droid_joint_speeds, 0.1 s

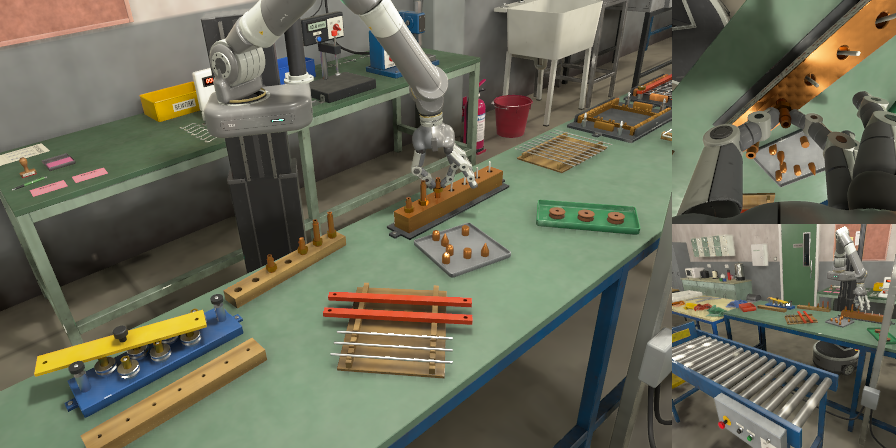R joints -49 49 29 108 -54 33 20, 208 518 108, 0 9 -100, 16 98 9, 9, tips 0 -17 175, 30 95 175, 0 15 178, -30 96 176. Torso joints 931. Base. Camera 1590 191 801, -87 2 -50, 7 99 -9

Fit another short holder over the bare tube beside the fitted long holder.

[0.00, 0.02, 0.00, -0.02, 0.00, 0.01, -0.01, 1.00, 0.000, 0.000, 0.000, 0.000, 0.000, 0.000, 0.000, 0.000, 0.000, 0.000, 0.000, 0.000, -0.001, 0.000, 0.000, 0.00]
